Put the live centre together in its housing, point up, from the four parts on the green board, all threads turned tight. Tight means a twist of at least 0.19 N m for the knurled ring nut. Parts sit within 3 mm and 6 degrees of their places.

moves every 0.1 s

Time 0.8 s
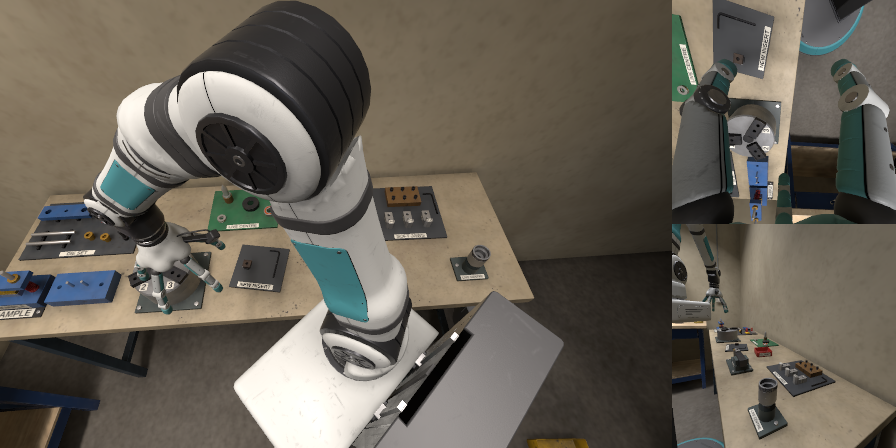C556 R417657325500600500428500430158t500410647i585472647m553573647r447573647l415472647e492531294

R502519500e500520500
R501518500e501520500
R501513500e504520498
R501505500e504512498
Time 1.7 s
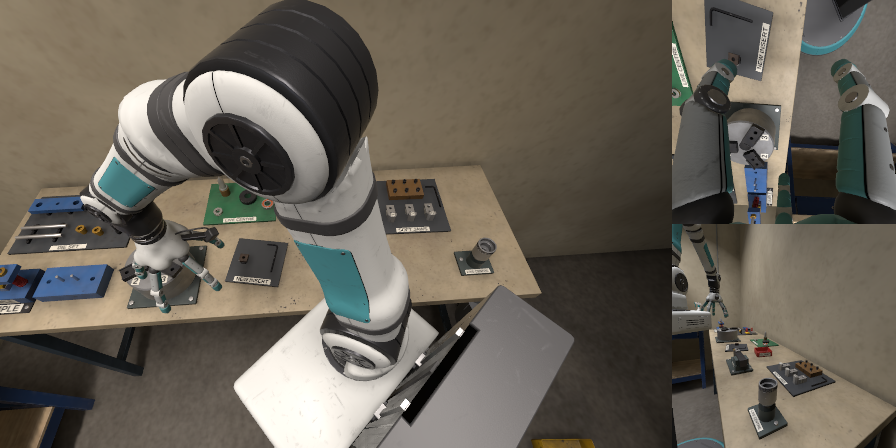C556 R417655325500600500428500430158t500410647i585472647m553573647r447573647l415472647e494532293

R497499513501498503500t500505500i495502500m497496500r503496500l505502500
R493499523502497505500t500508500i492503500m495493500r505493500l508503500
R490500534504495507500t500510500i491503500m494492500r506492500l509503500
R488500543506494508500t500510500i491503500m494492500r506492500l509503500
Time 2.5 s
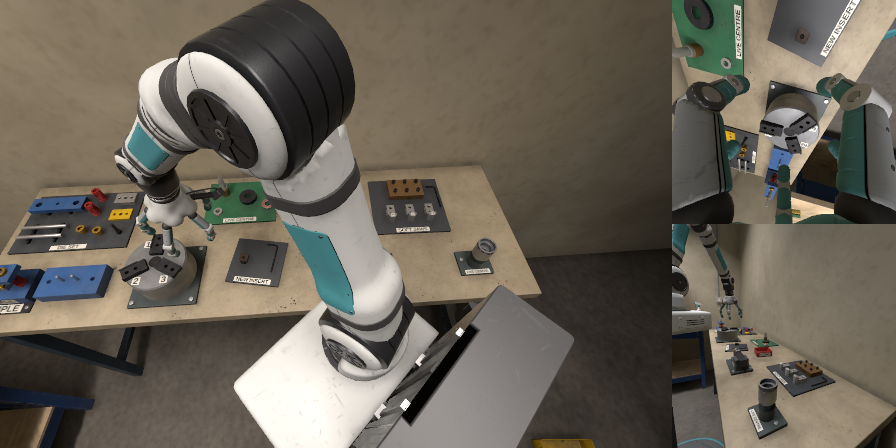C556 R408655357480597514441499420123t500428647i565479647m540555647r460555647l435479647e489535301

R497499552510494506500t500507500i490503500m494491500r506491500l510503500
R500500552511494506500t500508500i490503500m493491500r507491500l511503500
R503499552512494505500t500508500i489504500m493491500r507491500l511503500
R507500552513495504500t500508500i489504500m493491500r507491500l511504500
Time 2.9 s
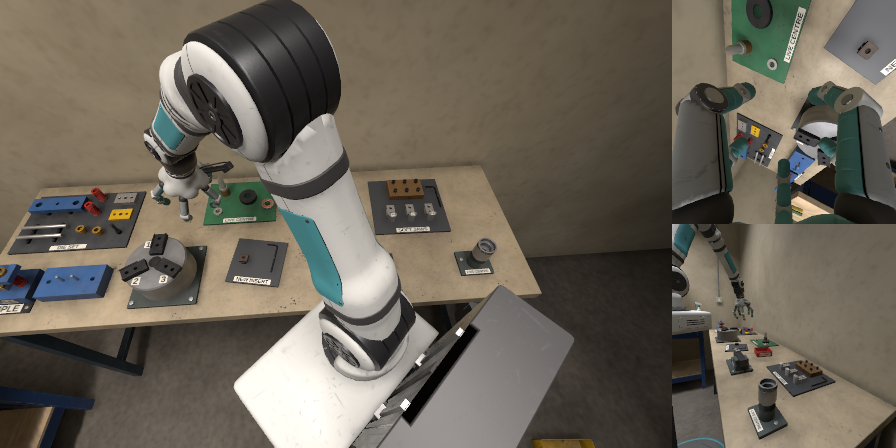C556 R407655380471592526448508415099t500438647i553483647m532544647r468544647l447483647e487537308

R508501552513495503500t500508500i489504500m493491500r507491500l511504500
R511503551513495502500t500509500i489503500m493491500r507491500l511504500
R512506549512496502500t500510500i489503500m493490500r507490500l511504500
R509511542508497499500t500510500i489504500m493490500r507490500l511504500
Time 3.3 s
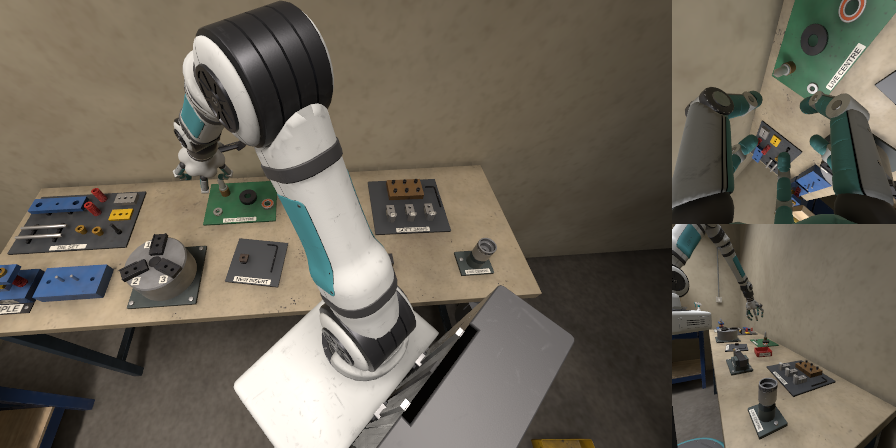C556 R411656402466585540454522414074t500449647i540487647m524534647r476534647l460487647e486540317

R504515534502497496500t500510500i489504500m493490500r507490500l511504500
R499517524495498492500t500511499i494502499m496495499r504495499l506502499
R495516517489500490500t500511499i494502499m496495499r504495499l506502499
R493516513487500489500t500511500i496501500l504501500
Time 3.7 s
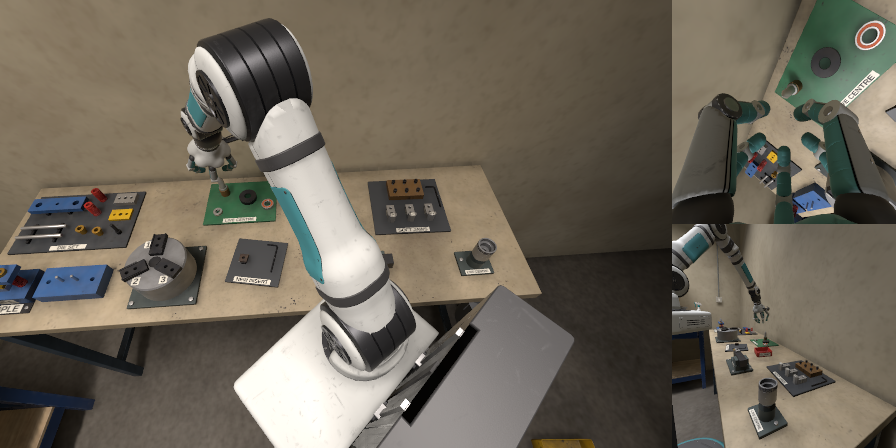C556 R411664414474591533459521411050t500462646i530490647m518525647r482525647l470491647e479549327

R492517512486500489500t500505500i499500500m499499500r501499500l501500500
R492518511486500489500t500510496i484505493m490486493r510486493l516505493
R492518511487500489500t500501500i499500500m500499500r500499500l501500500
R492516510488500490500t500503501
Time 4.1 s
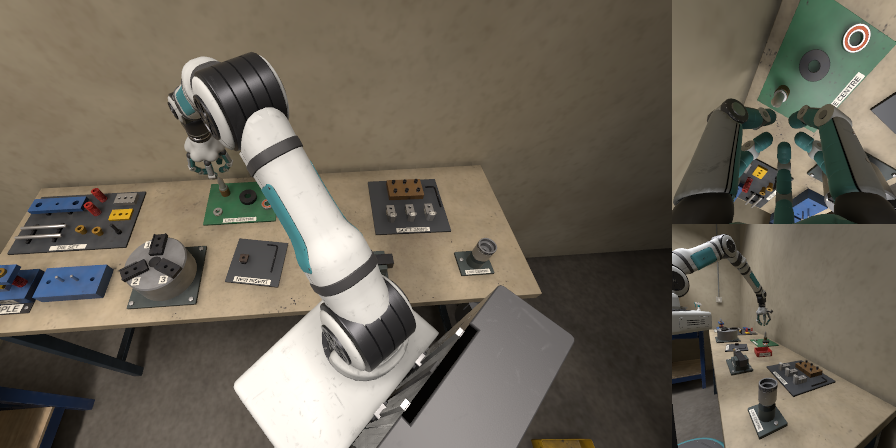C556 R408672419490599513462508408030t500472645i521493644m512517643r488517643l479493644e470563339

R493514508489500492500t500508498i490503496m494492496r506492496l510503496
R496509506492500494500t500499500i503499501m502503501r498503501l497499501
R499505503496500496500t500501500i499500500m500501500r500501500l501500500
R500501501t500497502i508498503m505507503r495507503l492497503
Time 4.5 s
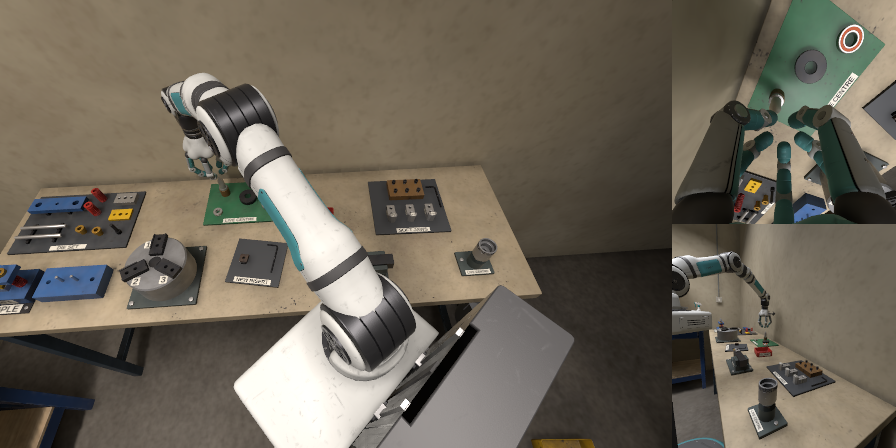C557 R406677421500600500462500407033t500473645i522493645m513519645r487519645l478493645e465577346

Rt500499501m503504502r497504502
Rl496499501
hold
hold
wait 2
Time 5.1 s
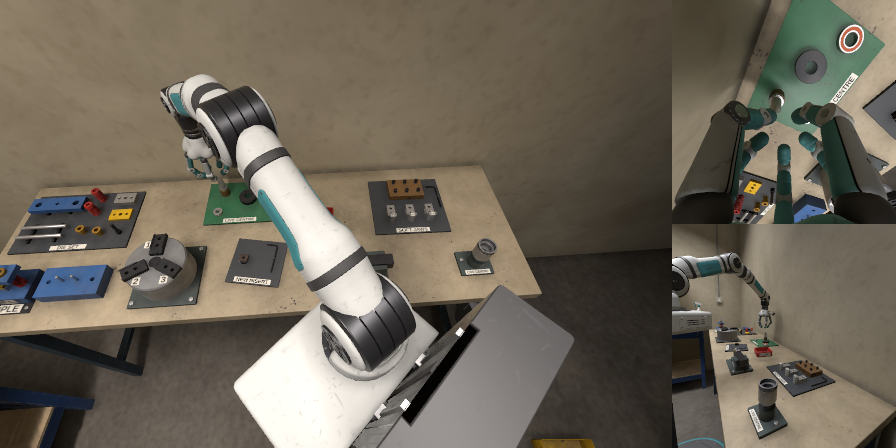C557 R405677421500600500462500407040t500472646i526492646m516522646r484522646l473491646e465577346

R502498499
hold
hold
R501499500
hold
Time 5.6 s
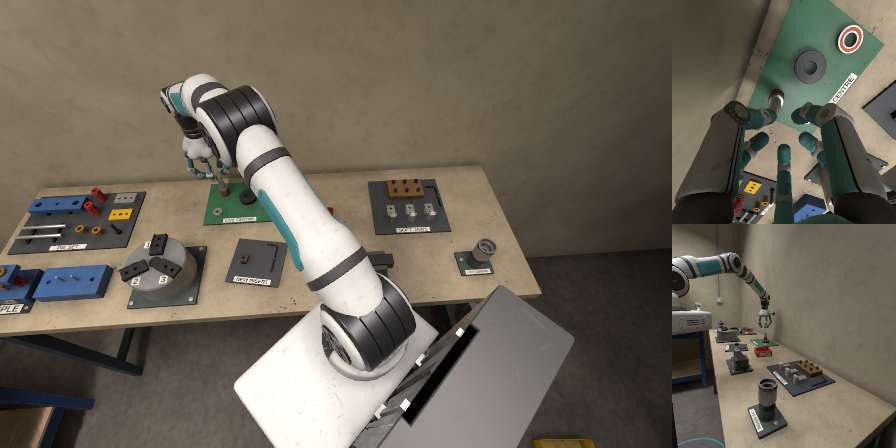C557 R406677421500600501462500407040t500472646i526492646m516522646r484522646l473491646e465577346

R501501502t500503500i497501500m498497500r502497500l503501500
R500505505t500502499i497501499m498497499r502497499l503501499
R499512508t500507497i490503495m494491495r506491495l510503495
R499520509t500502500i498500500m499499500r501499500l502501500
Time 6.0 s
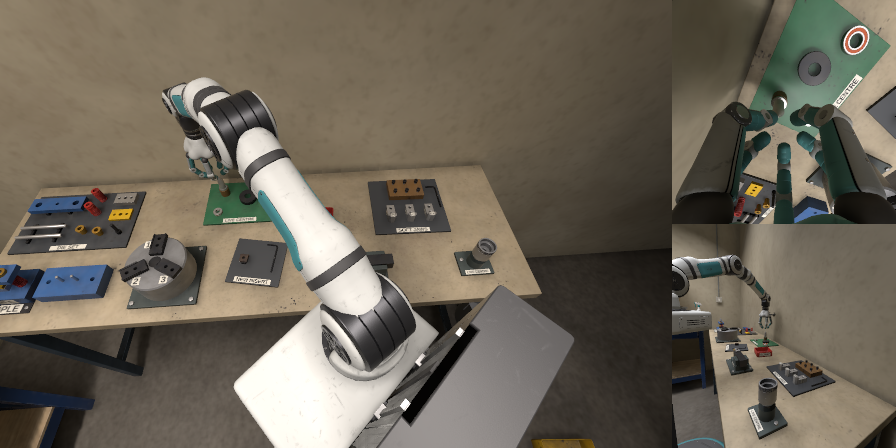C556 R405680423500600500462500407031t500475645i522493645m514519645r486519645l477493645e464581348

R499525507t500502500i496501499m498497499r502497499l503501499
R500526503t500506497i491503496m494492496r506492496l509503496
R501523500t500498501i503499501m501502501r499502501l497499501
R502517499t500502499i497501499m498498499r502498499l503501499
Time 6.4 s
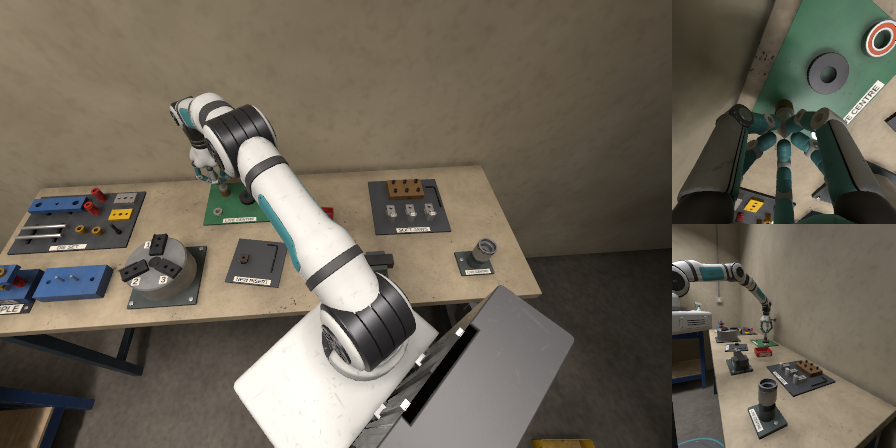C557 R405691425500600500462500407020t500480644i516495643m510513643r490513643l483495643e462589350

R501510499t500496503i507498504m505506504r495506504l494498504
hold
hold
Rt500501501i500500501m500500501r500500501l500500501
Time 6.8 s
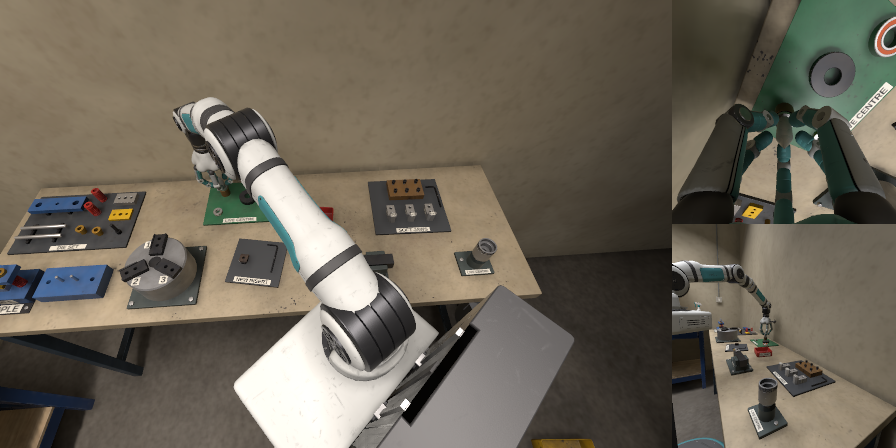C557 R404694425500600500462500407030t500476647i522493646m514518646r486518646l478493646e462590351

Rt500505500i495501500m497496500r503496500l504501500
Rt500508500i492502500m495493500r505493500l508502500
Ri495502500m496496500r504496500l505502500
Rt500506500i495502500m496496500r504496500l505502500
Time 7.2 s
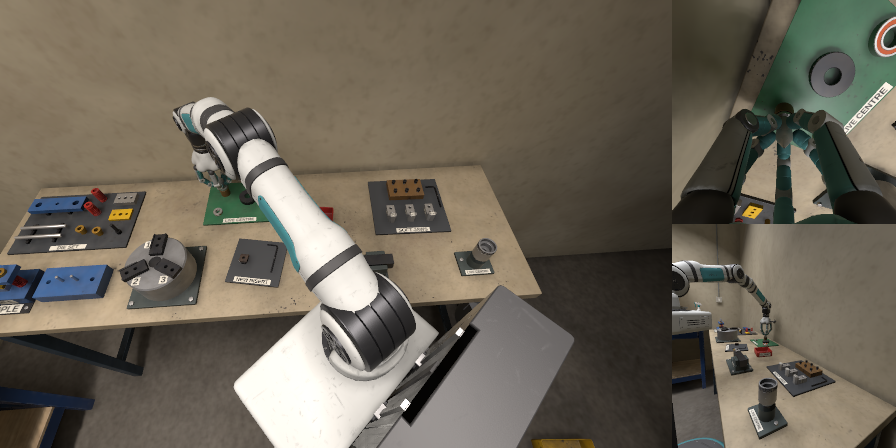C557 R404694425500600501462500407019t500482647i517494647m510514647r490514647l483494647e462590351

Rt500501499m498497499l504501499
Rt500506496i492502495m495492495r505493495l508502495
Rt500511493i485504490m491487490r509487490l514504491
Rt500512494i484505490m490486490r509487490l515505491
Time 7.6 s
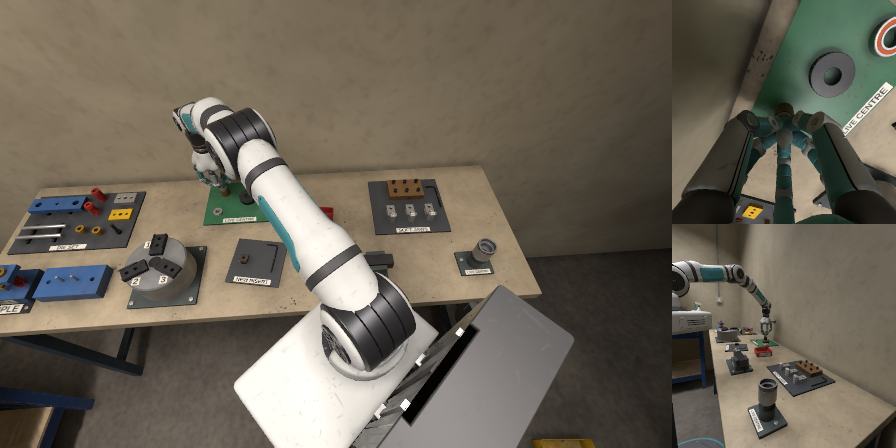C557 R405694425500600500462500407015t500484646i515495646m509512646r491512646l486495646e462590351

Rm491487491l514505492
hold
Rt500511494
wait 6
R501492499
R502485499
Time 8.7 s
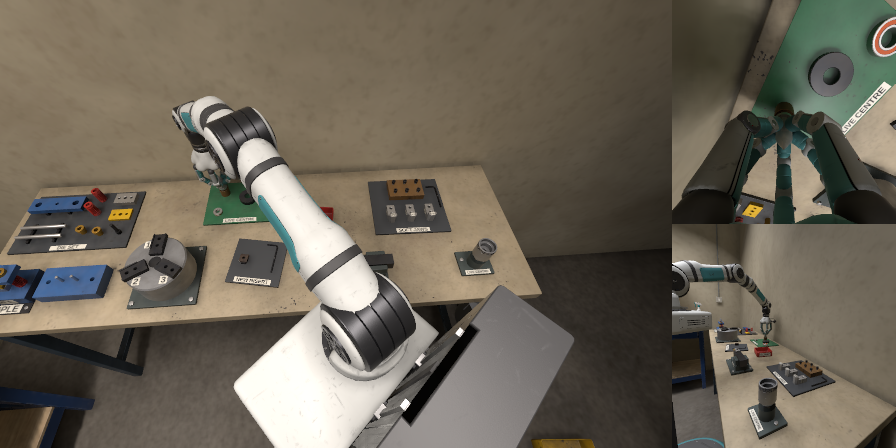C557 R405692425500600501462501407014t500484646i515495646m509512646r491512646l486495646e462589350

R502478499
R501474499499500500500
R500472496t500512493i484504490m492486490r510488491l514505491
R500476489t500513492i482505489m490484489r511486489l517506490
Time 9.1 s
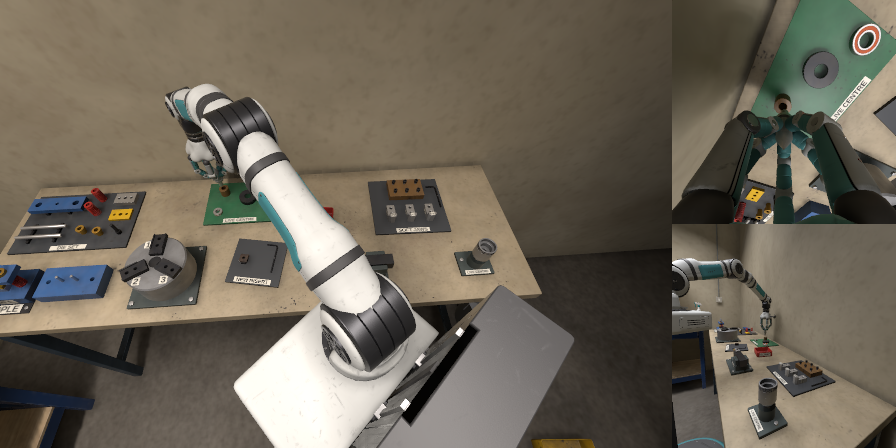C557 R404682424500600500462500407014t500484646i515495646m509512646r492512646l486495646e463584349

R499489474500501500500t500515491i480505487m489482487r512484487l519506488
R498502461i479506487r512483487
R497509456i479506486m488482486l519506487
R498511461t500515491
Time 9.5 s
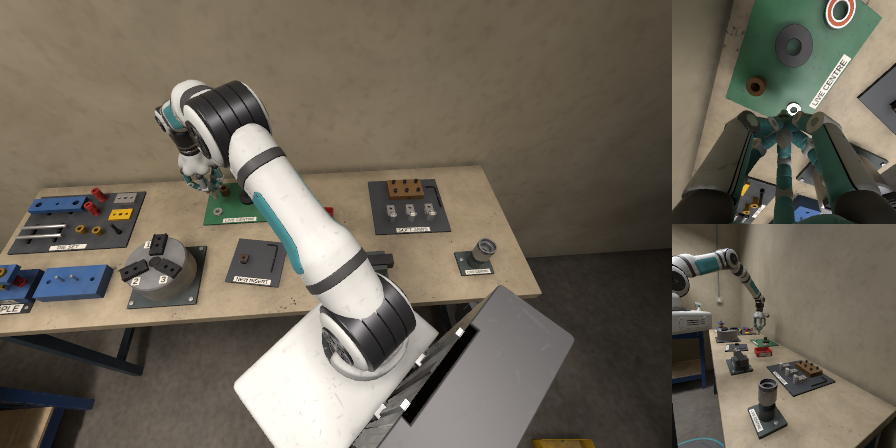C556 R403683408500600500461500408014t500485646i515495646m509512646r492512646l486496646e463573342

R499513476
R501512491
R502507498
hold
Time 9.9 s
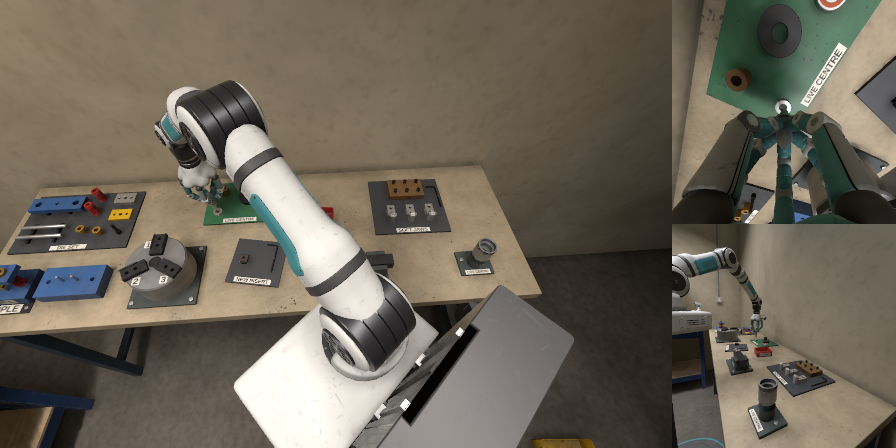C557 R403688403500600500461500408014t500485646i515495646m509512646r492512646l486496646e462572339

hold
R501503500
R500510501
R500512502
